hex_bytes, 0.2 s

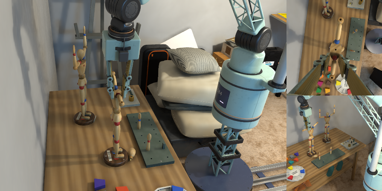R -66 505 882, -4 99 12, 96 1 27, 34. Camera 889, 3 50 86, 100 -7 0

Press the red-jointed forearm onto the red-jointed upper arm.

80980B6FD8077FB7E4CEF
